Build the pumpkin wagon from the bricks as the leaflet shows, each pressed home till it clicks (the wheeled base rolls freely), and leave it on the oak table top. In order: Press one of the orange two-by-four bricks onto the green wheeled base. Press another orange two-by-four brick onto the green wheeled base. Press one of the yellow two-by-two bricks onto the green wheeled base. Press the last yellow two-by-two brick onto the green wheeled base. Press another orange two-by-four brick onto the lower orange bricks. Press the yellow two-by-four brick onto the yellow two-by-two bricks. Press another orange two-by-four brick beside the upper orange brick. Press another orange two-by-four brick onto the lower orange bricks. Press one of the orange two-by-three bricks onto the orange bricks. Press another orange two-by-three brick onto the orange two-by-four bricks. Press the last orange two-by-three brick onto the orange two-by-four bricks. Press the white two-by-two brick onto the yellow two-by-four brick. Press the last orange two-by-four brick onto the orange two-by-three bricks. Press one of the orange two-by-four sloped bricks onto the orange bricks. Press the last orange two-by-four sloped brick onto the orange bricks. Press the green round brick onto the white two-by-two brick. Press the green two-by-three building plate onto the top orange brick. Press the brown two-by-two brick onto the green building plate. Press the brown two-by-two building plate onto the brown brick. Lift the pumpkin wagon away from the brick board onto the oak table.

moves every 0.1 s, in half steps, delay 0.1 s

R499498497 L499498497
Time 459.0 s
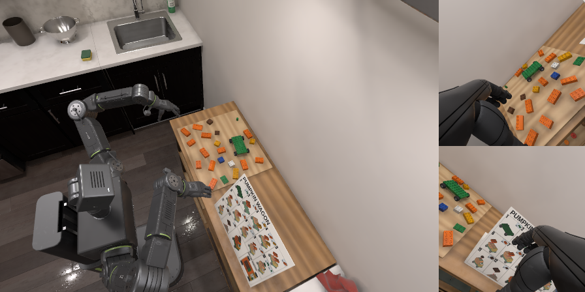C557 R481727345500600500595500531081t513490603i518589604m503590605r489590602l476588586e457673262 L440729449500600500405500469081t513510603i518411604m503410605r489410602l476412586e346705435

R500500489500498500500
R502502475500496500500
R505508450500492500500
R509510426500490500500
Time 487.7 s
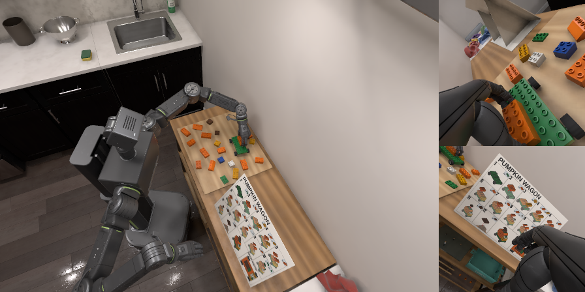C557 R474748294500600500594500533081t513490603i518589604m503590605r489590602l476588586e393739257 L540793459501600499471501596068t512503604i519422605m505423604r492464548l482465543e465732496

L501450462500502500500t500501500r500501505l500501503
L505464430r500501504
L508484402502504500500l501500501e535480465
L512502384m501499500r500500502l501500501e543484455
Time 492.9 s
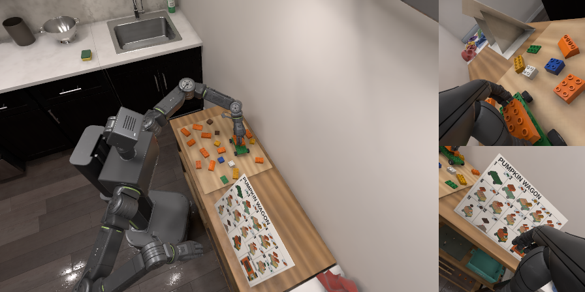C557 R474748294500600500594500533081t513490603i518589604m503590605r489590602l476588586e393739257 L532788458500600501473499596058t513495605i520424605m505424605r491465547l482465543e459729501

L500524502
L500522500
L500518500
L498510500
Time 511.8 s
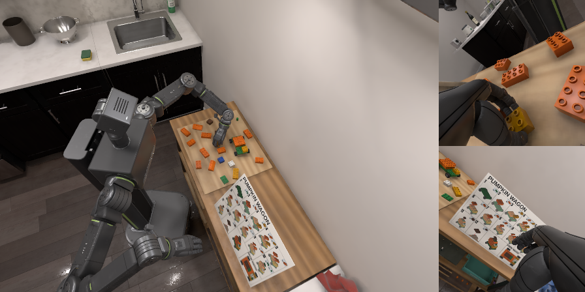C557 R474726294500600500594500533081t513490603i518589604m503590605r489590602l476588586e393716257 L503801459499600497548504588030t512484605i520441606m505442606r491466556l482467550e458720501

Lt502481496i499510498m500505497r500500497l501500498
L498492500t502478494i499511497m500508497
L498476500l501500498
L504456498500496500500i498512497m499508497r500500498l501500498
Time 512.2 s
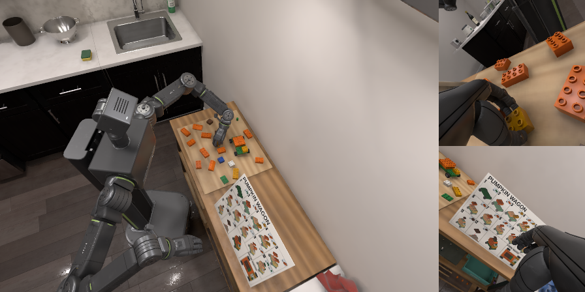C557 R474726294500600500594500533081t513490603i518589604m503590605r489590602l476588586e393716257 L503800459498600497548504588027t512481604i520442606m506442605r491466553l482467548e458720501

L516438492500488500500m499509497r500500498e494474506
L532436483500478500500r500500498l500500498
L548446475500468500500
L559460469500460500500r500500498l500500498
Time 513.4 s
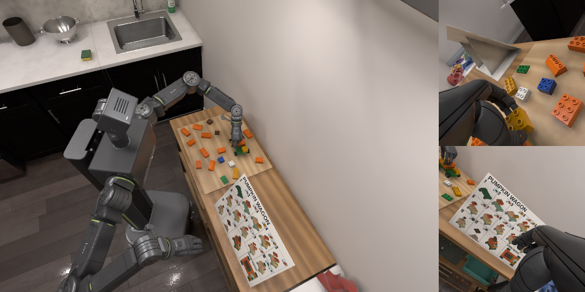C557 R474726294500600500594500533081t513490603i518589604m503590605r489590602l476588586e393716257 L529784446500600497489503599026t512481604i520442606m505442605r492465548l482466543e466713495

L540510479500472498500e520502482
L524512488500482498500
L510510496500490498500
hold
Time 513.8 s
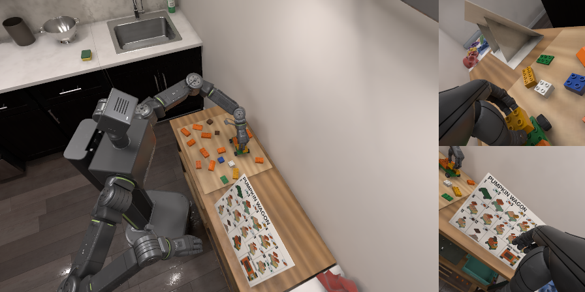C557 R474726294500600500594500533081t513490603i518589604m503590605r489590602l476588586e393717257 L536785442500600497473503596026t512481604i520442606m505442605r492465547l482465542e469714492

hold
hold
L498504498500498502500
L498510494500498504500
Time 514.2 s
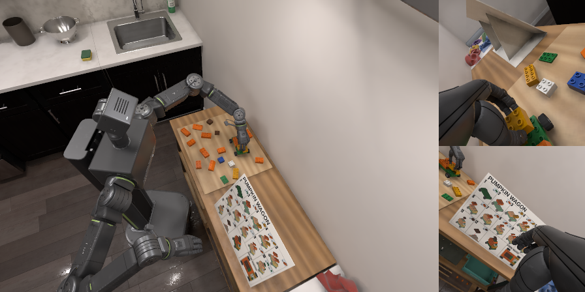C557 R474726294500600500594500533081t513490603i518589604m503590605r489590602l476588586e393717257 L537786442501600497472503596026t512481604i520442606m505442605r492465547l482465542e469714492

L498516494500498504500
L498520498
L498522500
L498524502
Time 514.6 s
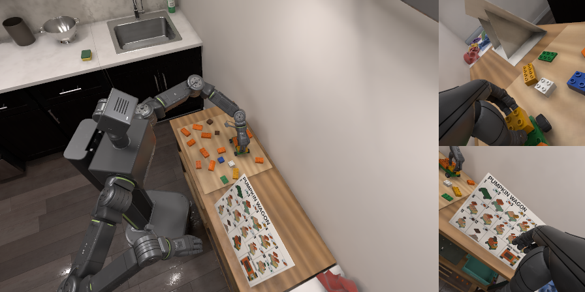C557 R474726294500600500594500533081t513490603i518589604m503590605r489590602l476588586e393717257 L537789442499600497471502596026t512481604i520442606m505442605r492465547l482465542e470716491

L498522502
L500518500
hold
L500504500
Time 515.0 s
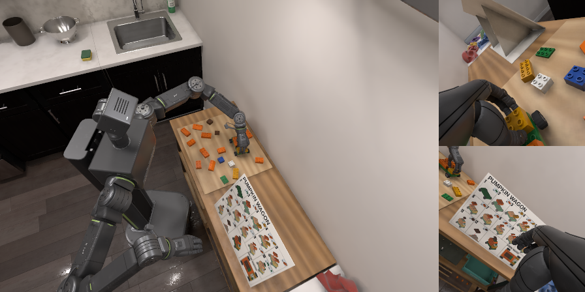C557 R474726294500600500594500533081t513490603i518589604m503590605r489590602l476588586e393717257 L537792441499600497471502596026t512481604i520442606m505442605r492465547l482465542e471718491

hold
hold
hold
L498504502t502471490i498516495m500512496l500500501
L498506502t503465485i498520493m500516494r500499500
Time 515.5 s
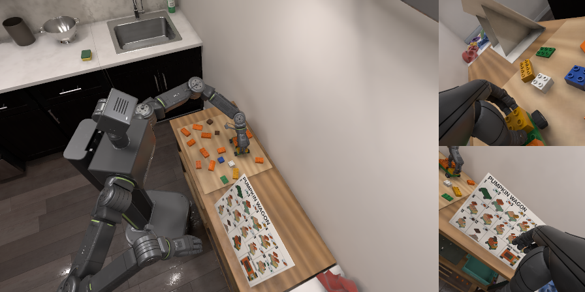C557 R474726294500600500594500533081t513490603i518589604m503590605r489590602l476588586e393717257 L537792441499600497471502596026t512481604i520442606m505442605r492465547l482465542e471718490

L498512502t504464484i498521492
L498516502m499517493
L498518502
L496520504
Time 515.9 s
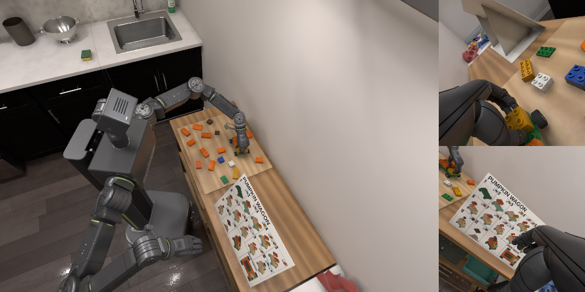C557 R474726294500600500594500533081t513490603i518589604m503590605r489590602l476588586e393717257 L537793441499600497471503596025t512480604i521443606m506442605r492464547l481465543e471718490

L498516504
L496516504
hold
L498516504500500502500
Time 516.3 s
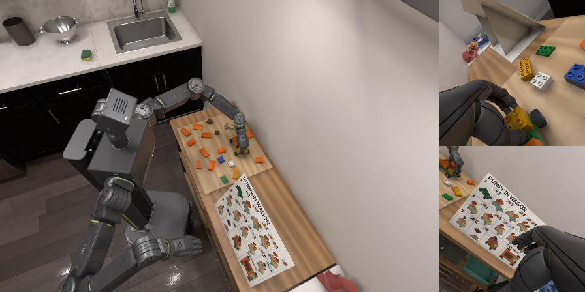C557 R474726294500600500594500533081t513490603i518589604m503590605r489590602l476588586e393717257 L537794441499600497471503596025t512481604i521443605m506442604r492464547l481465543e471719490

hold
hold
hold
L498508502t502480494i498510497m499509497
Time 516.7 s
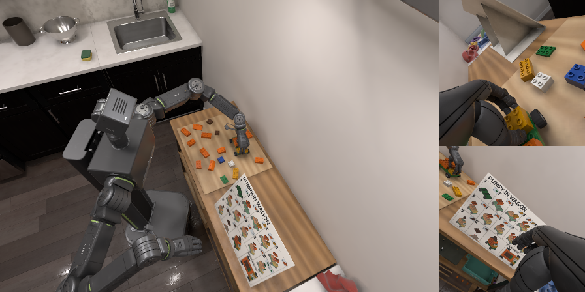C557 R474726294500600500594500533081t513490603i518589604m503590605r489590602l476588586e393717257 L537794441499600497470503595025t512481604i521443605m506442604r492464547l481465543e471719490

L498500500500500500500t501500500i500501500m500501500
L498498500t500501500i500499500m500499500
Lt500501500i500498500m500498500
Lt500501500i500498500m500498500
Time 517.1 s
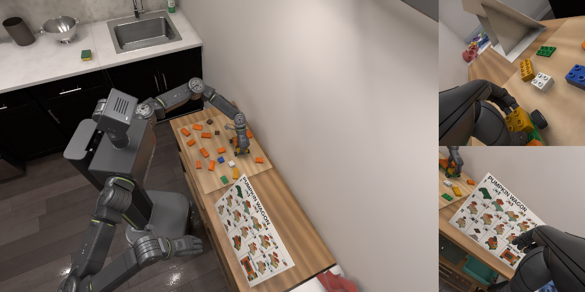C557 R474726294500600500594500533081t513490603i518589604m503590605r489590602l476588586e393717257 L537794441499600497470503595030t512484604i521442605m506441605r492464547l481465543e471719490

L496494502t500501500i500497500m500497500
L498482500t500505500i500494500m500493500r500502502l500500501e500486500
L496468502500498500500t500503500i499496500m500495500r500502503l501502504e498476504
L486456508500492500500t500507500i499492500m500491500r500503504l500501503
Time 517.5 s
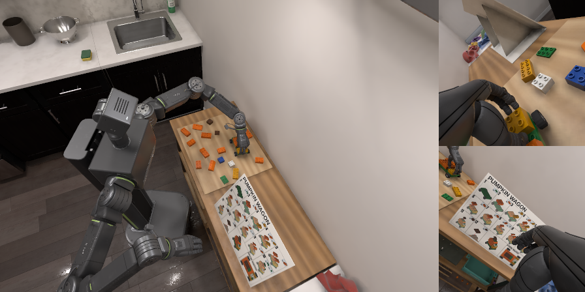C557 R474725294500600500594500533081t513490603i518589604m503590605r489590602l476588586e393716257 L537791441499600497470503595038t512487604i521437605m505435605r492465549l482465544e471717491

L472450519500482500500t500510500i499489500m500488500r500501505l501502503
L453462531502472500500t501514500i500484500m500484500l501501502e439472553
L439478539502462500500t501514500i500485499m500485500l501501502e425482560
L431494543500458500500m500492500r500500502e415498562
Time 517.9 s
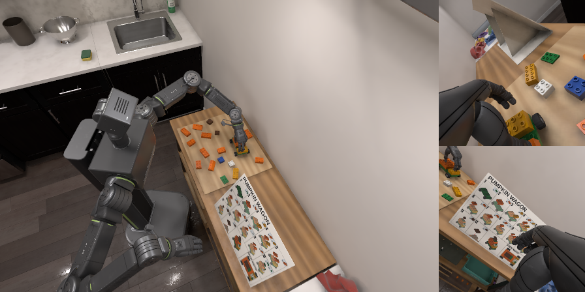C557 R474726294500600500594500533081t513490603i518589604m503590605r489590602l476588586e393717257 L530785446500600498457502590067t513500604i520421606m506420605r492466554l482467548e462712499

L431500543500456500500t500505500i499496500l500500501e411508558
L429504543500456500500l500500501e409514552
L431504541500454500500l500500501e409514544
L429506541500454500500l500500501e407516538
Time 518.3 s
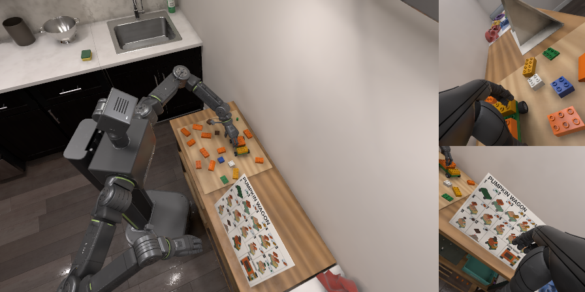C557 R474726294500600500594500533081t513490603i518589604m503590605r489590602l476588586e393716257 L519785453501600498435502576075t513505604i520417605m506416605r492467555l482468549e446713508

L431508541500454502500e409518530
L431510543500454502500
L431514543502454502500
L431514543502454500500
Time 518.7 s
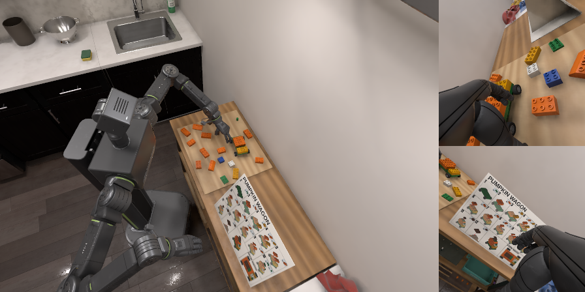C557 R474726294500600500594500533081t513490603i518589604m503590605r489590602l476588586e393717257 L507787461501600498417501555075t513505604i519417606m506416605r492467555l482468550e430716513

L431516543502456500500
L431518543500456500500
L431520545500456502500
L433522543500456502500e426500499
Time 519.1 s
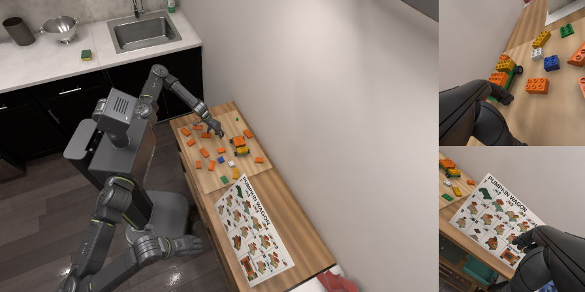C557 R474726294500600500594500533081t513490603i518589604m503590605r489590602l476588586e393717257 L496790468501600499405501532075t513505604i519417606m506416605r492467555l482468550e415719514

L437522539502460502500e436496497
L449516531502466502500
L462512523502476502500
L478506512500486500500
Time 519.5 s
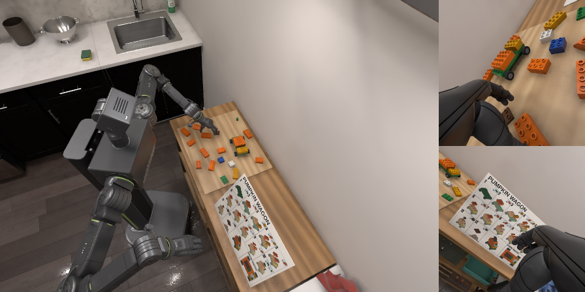C557 R474726294500600500594500533081t513490603i518589604m503590605r489590602l476588586e393716257 L487793474500600500401500511075t513505604i519417606m506416605r492467555l482468550e406719514

L490502506500494500500
hold
L498500500
hold
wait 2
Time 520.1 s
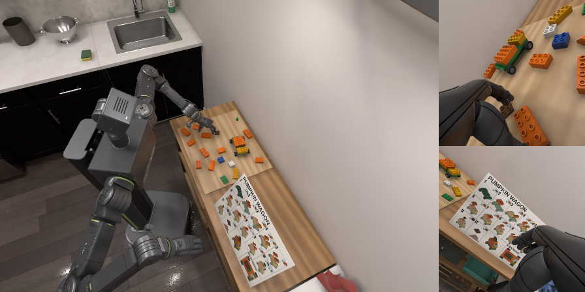C557 R474726294500600500594500533081t513490603i518589604m503590605r489590602l476588586e393716257 L486794475500600500400500508075t513505604i519417606m506416605r492467555l482468550e404719514

L498510500
L498522500
L498534498e524498504
L498538498t500497500i500502500m500503500e534494503
L498534500t500494500i500504500m500506500e534490503
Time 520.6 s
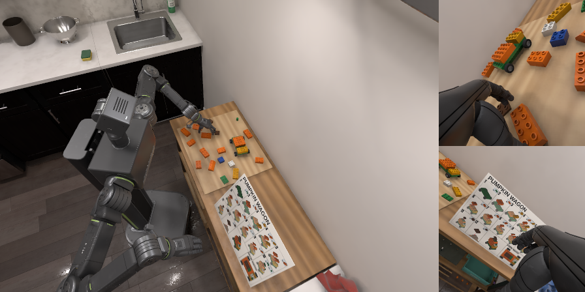C557 R474726294500600500594500533081t513490603i518589604m503590605r489590602l476588586e393716257 L485798475500600500400500508075t513505604i519417606m506417605r492467555l482468550e408719514

L498526500
Lt500495500i500504500m500505500
Lt500495500i500504500m500505500
Lt500495500m500505500
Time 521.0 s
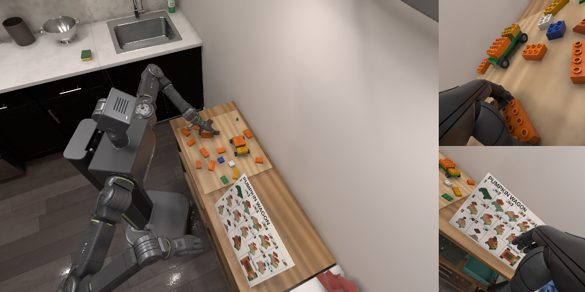C557 R474726294500600500594500533081t513490603i518589604m503590605r489590602l476588586e393716257 L485802475500600500400500508063t513498604i519422606m506423605r492467555l482468550e411718514

Lt500499500i501504500m500501500
Lt500496500i501500500m500502500
Lt500488500i500504500m500505500r500499499l500499499
Lt501480499i499507500m500509499r500500497l501500498
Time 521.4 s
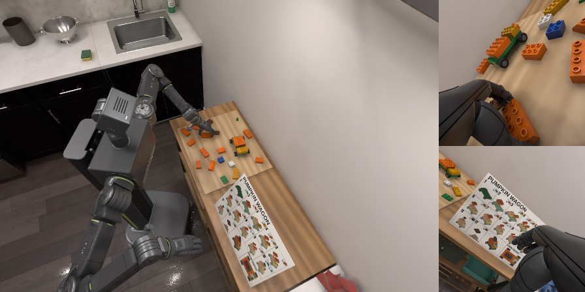C557 R474726294500600500594500533081t513490603i518589604m503590605r489590602l476588586e393716257 L485802475500600500400500508061t513498604i520424606m506424605r492467555l482468550e411718514

Lt501478499i499509500m500511499
L498492500t501478498i499511500m499512499r500500498l501500498
L498476500r500500498l500500498e492490500
L508456496500498500500r500500498l500500498e494486500
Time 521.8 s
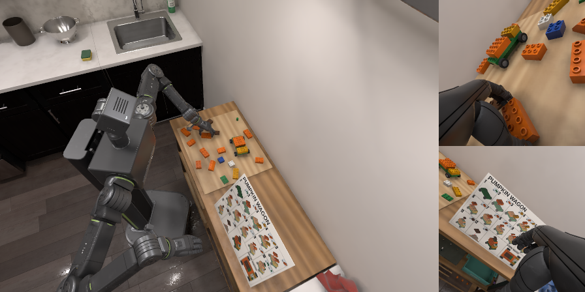C557 R474726294500600500594500533081t513490603i518589604m503590605r489590602l476588586e393716257 L485801475500600500400500508058t513495605i520424605m505424605r492466552l483467547e410717514

L524436492500494500500r500500498l500500498
L552432483500488500500
L585440472500482500500r500500498l500499498
L611452464500478500500
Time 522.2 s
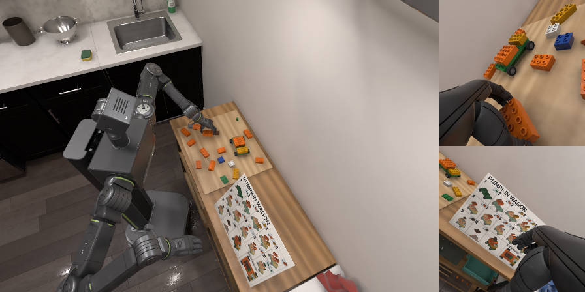C557 R474725294500600500594500533081t513490603i518589604m503590605r489590602l476588586e393716257 L491791473500600500400500504058t513495605i519424605m505424605r492467550l482467545e414716515

L625464459500476500500
L629470457500474500500r499499499l500499499
L629478457502474498500
L627484457502474498500
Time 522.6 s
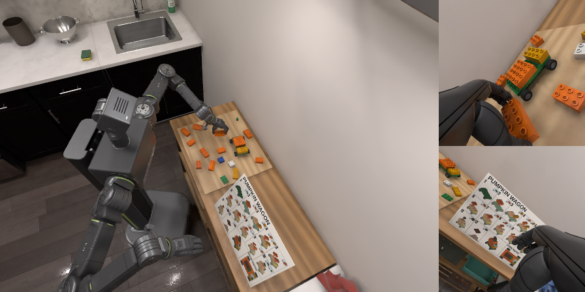C557 R474726294500600500594500533081t513490603i518589604m503590605r489590602l476588586e393716257 L512786466499600500401499490058t513495605i519424605m505424605r492466549l482466544e438717511

L623492460502476498500e631496443
L605500466500478498500t500479498m501512498r500499499l500499499
L580510474500484498500
L548512485500490496500
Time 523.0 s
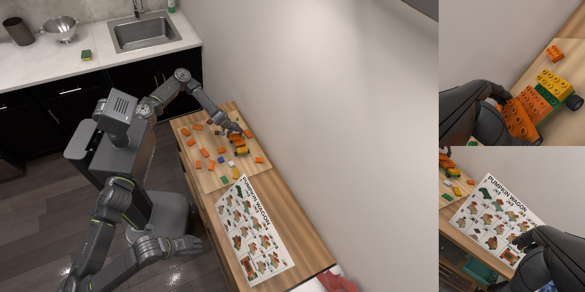C557 R474726294500600500594500533081t513490603i518589604m503590605r489590602l476588586e393717257 L532785459499600500403499476058t513495605i519424605m505425605r491465548l482465543e457716502

hold
hold
hold
hold
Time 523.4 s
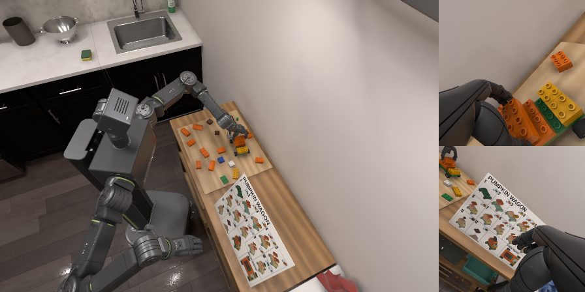C557 R474726294500600500594500533081t513490603i518589604m503590605r489590602l476588586e393717257 L536786458500600500404500473058t513495605i520424605m506425605r492465547l482465543e460717500

hold
hold
L500504500
L500510500502500502500
L500514500
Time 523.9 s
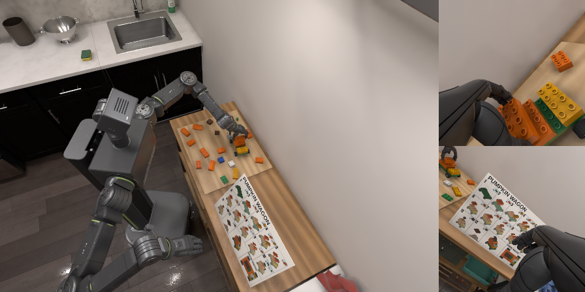C557 R474726294500600500594500533081t513490603i518589604m503590605r489590602l476588586e393717257 L536787458500600500404500473058t513495605i520424605m506425605r492465547l482465543e460717500

L498514500
hold
hold
L498504502
Lt502479498m499512499r500499499
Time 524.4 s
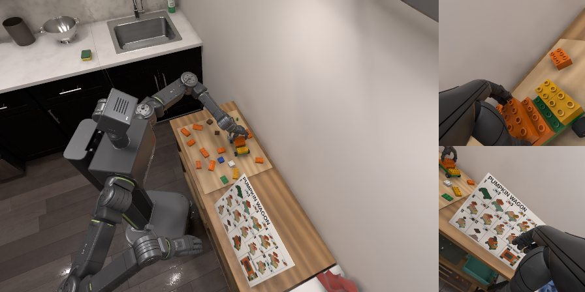C557 R474726294500600500594500533081t513490603i518589604m503590605r489590602l476588586e393717257 L536788458500600501404500473058t512496604i520425605m506425605r492465547l482465543e461718499

hold
hold
L498506502t502474497i499512500m500514498
L498510502t504462492i499519499m500520497r500500501
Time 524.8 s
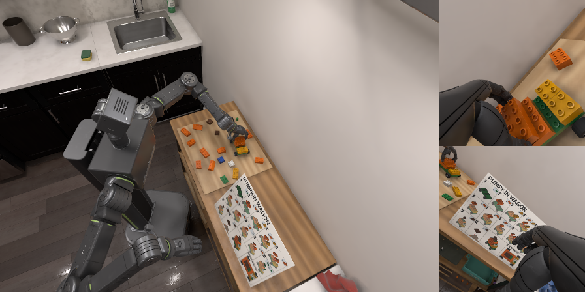C557 R474726294500600500594500533081t513490603i518589604m503590605r489590602l476588586e393717257 L537788458500600501404500473058t512496604i520425605m505425605r492464547l482464542e461718499

L498516502500498498500t504461491m499520496
L498524502t504460490i499520498m499521496
L496532504500500496500
L496538506
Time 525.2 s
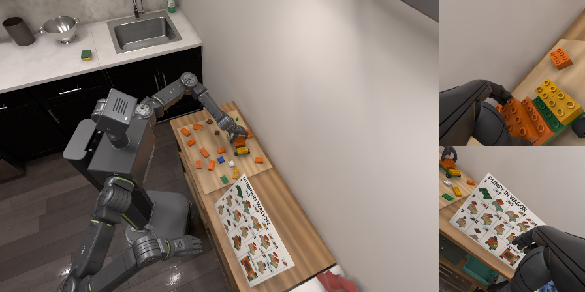C557 R473726294500600500594500533081t513490603i518589604m503590605r489590602l476588586e393717257 L537789458501600501404501473057t512495604i520425605m505425605r492464547l482464543e461719499

L498534506500500498500
hold
hold
hold
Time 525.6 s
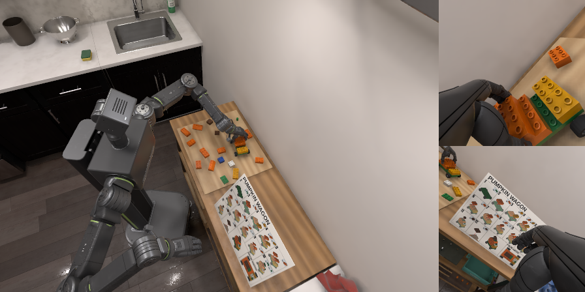C557 R474726294500600500594500533081t513490603i518589604m503590605r489590602l476588586e393717257 L537792458503600501404503473057t513495604i520426605m505426605r492464547l482464543e461720499

hold
L498508502t501479498i499510500m500510499
L498502502t500499500i500501500m500501500
L498500500500500500500t500501500i500499500m500499500
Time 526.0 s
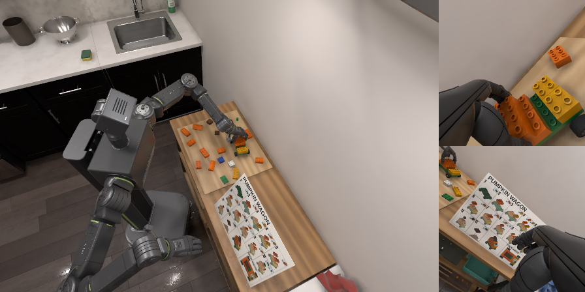C557 R474726294500600500594500533081t513490603i518589604m503590605r489590602l476588586e393717257 L537792458503600501404503473058t513496604i520425605m505425605r492464547l482464543e461720499

L498500502t500502500i500499500m500499500
Lt500501500i500498500m500498500
L498494502t500502500i500497500m500497500
L498482500t500508499i500492500m500492500r500500501l500501503
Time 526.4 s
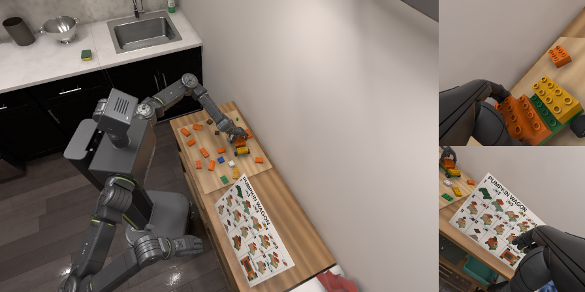C557 R474726294500600500594500533081t513490603i518589604m503590605r489590602l476588586e393717257 L537792458503600501404503473063t513499604i520423605m505423605r492464547l482464543e461720499

L498464498t500495501i500505501m500504501r500502508l501503508
L496444486500502500500i500510500m500511500
L493434468500506500500t500486500i500512500m500513500
L491452432500514500500t500499500i500498500m500499500l500500501e522478486
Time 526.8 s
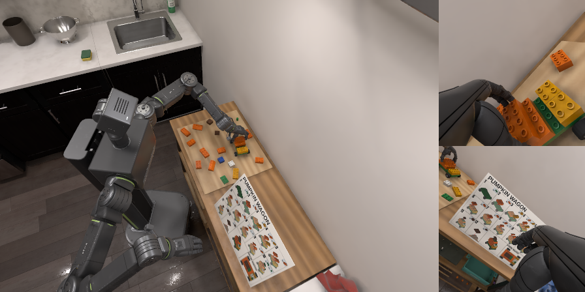C557 R474726294500600500594500533081t513490603i518589604m503590605r489590602l476588586e393717257 L537786457503600501404503474060t513499605i520426606m505426605r492466554l482468550e460717500

L488480398500522500500t501483500i500501501m500503500r500500499l500499499
L485508374500526500500t501478498i499509500m500510499r500500497l500500498
L483522368500526500500t501478497i499512499m500512498
R498500500 L483532368500526500500t499503500i500499499m500502500r500500501l500500501
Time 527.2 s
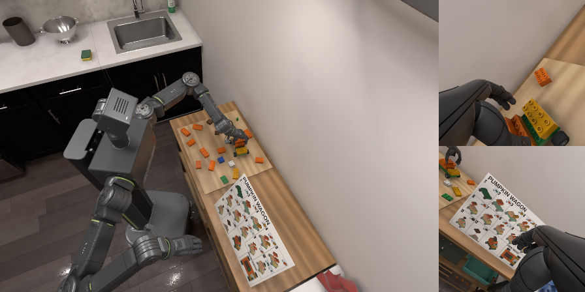C557 R474726294500600500594500533081t513490603i518589604m503590605r489590602l476588586e393717257 L535782440503600501401503486036t513481604i519432606m505433605r492466553l482467549e468717494

L481538370500526500500i501498500m500497501e561522433
L484542376498526500500m500496501r500500502e557520431
L484542386498524500500r500500501
L486538408498520500500
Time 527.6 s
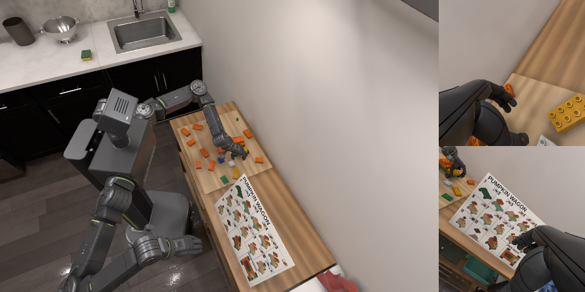C557 R474726294500600500594500533081t513490603i518589604m503590605r489590602l476588586e393717257 L532789418503600501400503501043t512488605i520432606m505433605r492466555l482467550e478721482

L489528432500514498500
L493516462
hold
L498502498498502500500
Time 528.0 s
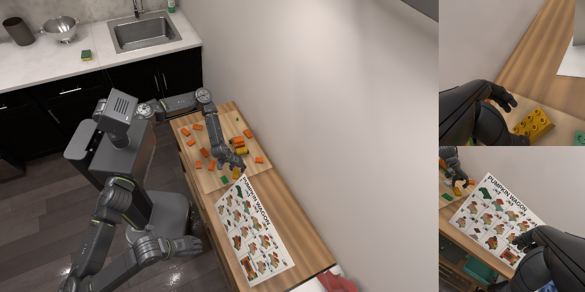C557 R474726294500600500594500533081t513490603i518589604m503590605r489590602l476588586e393717257 L531794407504600501400504508043t512489605i520432606m505433605r492466555l482467550e481724476

hold
hold
hold
L498508502
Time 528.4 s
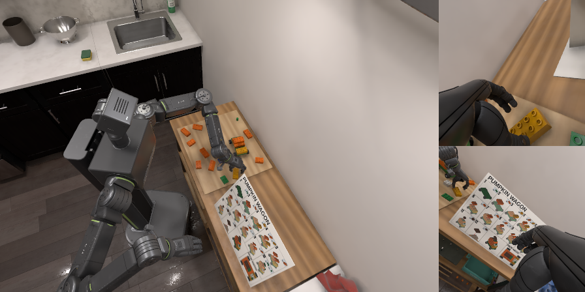C557 R474726294500600500594500533081t513490603i518589604m503590605r489590602l476588586e393717257 L531794407503600500400503509044t512489605i520432606m505433605r492466555l482467550e481724476

L496520502
L494532502
L494536502t500497500i500503500m500503500
L496532502t500494500i500505500m500505500
